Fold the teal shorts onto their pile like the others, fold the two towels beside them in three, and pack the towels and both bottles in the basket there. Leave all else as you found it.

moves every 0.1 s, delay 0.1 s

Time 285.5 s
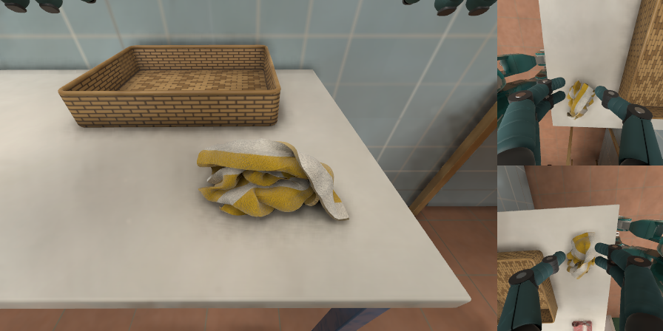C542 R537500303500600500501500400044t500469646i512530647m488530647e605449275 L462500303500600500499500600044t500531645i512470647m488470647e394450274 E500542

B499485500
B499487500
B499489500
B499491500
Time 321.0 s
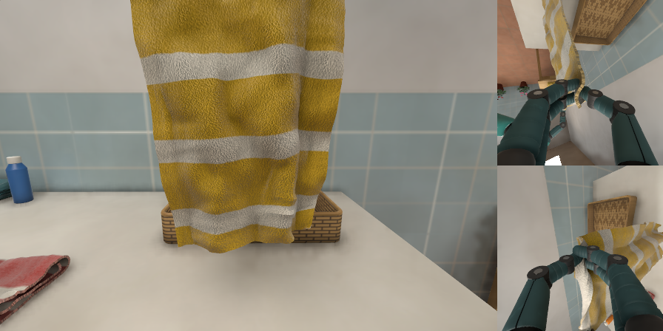C512 R523438318500557582500582443000t500496642i512498641m488509646e593430265 L468438318564564543469470590000t500507642i512494645m488492645e385448259 E500512

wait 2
E500508
E500532
E500564
E500590
E500599
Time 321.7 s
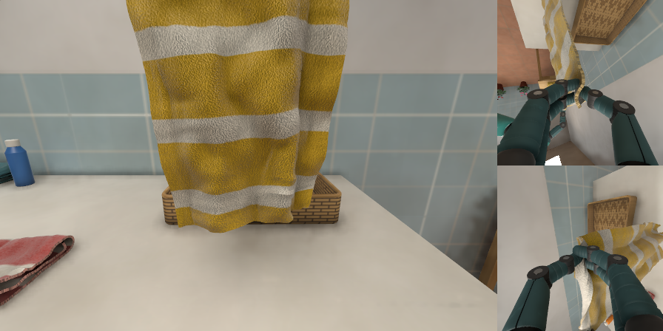C518 R523435318500557582500582443000t500496642i512498641m488509646e593427265 L468435318564564543469470590000t500507642i512494645m488492645e385446259 E500518

E500586
E500556
hold
hold
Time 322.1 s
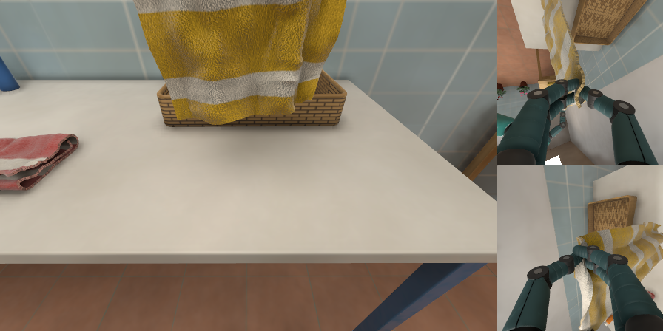C540 R523426321499557582500582443000t500496642i512498641m488509646e593418268 L468426320563564544468470590000t500507642i512494645m488492645e385437261 E500541

hold
hold
hold
hold
R501501504 L500501505
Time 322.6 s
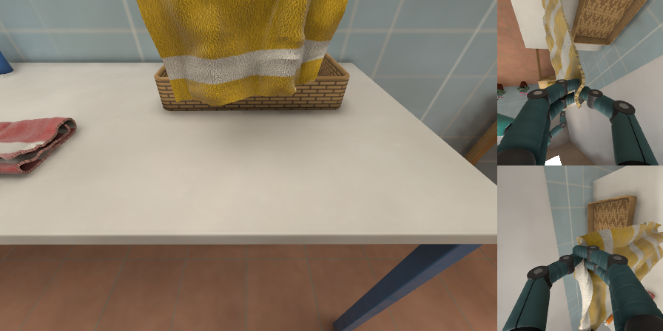C542 R523426321499557582500582443000t500496642i512498641m488509646e593417268 L468426320563564544468470590000t500507642i512494645m488492645e385436261 E500542

R501503509499500500500 L501503510
R501506516 L501506515
R501507520499500500500 L501507519
R501508521499500500500 L501508521
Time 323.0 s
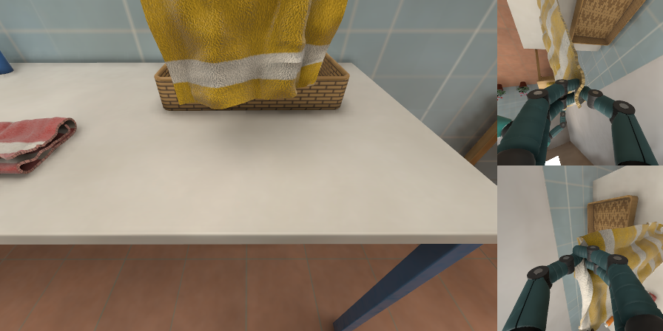C542 R523428326499558581500581442000t500496642i512498641m488509646e593419269 L468428325563564544468470590000t500507642i512494645m488492645e387437263 E500542

R501508520499500500500 L501508521
R501508520499500500500 L501507521
R501507521498500500500 L501507520
R501507521 L501507520
